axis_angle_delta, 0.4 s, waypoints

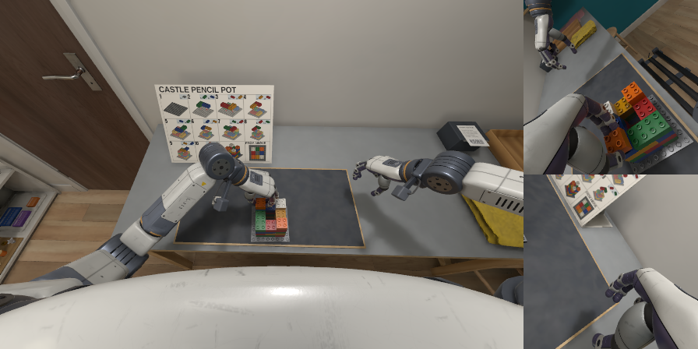R 426 -337 142, 0 -1 -100, 87 49 0, 55, tips 15 12 124, 23 81 126, 6 81 126, -10 40 66, -21 39 59. L 380 -5 119, -1 0 -100, 4 100 0, 26, tips 14 -24 124, 23 -65 126, 6 -65 125, -10 -43 56, -22 -41 51. Base. Head -1 58. Camera 119 -1 697, 53 -1 -85, -2 -100 0

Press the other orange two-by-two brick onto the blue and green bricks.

right position: 0.0 0.0 0.0; gripper: 5.5; thumb: 0.0 -0.1 0.0; index: 0.0 0.0 0.0; little: 0.0 0.0 0.0
left position: 0.0 0.0 -0.5; gripper: 1.1; thumb: 0.2 -2.8 -0.9; index: -0.1 1.4 -0.5; middle: 0.0 1.4 -0.6; ring: 0.0 0.1 0.1; little: 0.0 0.0 0.0
base: 0.0 0.0 0.0
